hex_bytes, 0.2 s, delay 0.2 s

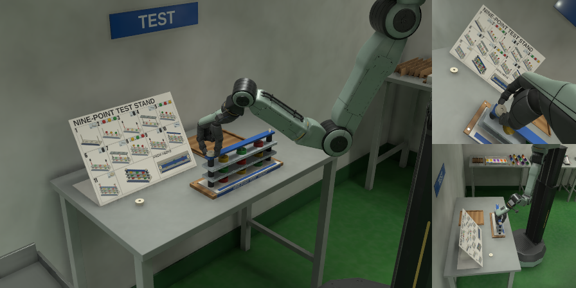R -14 706 1442, 0 100 0, -71 0 70, 7, tips 10 38 149, 29 75 150, 8 53 84, -14 50 75. Base. Camera 863, 0 43 90, 100 0 0

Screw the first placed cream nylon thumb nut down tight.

800800800800800800FFF7E27668267DA896826800800800800800800800800800
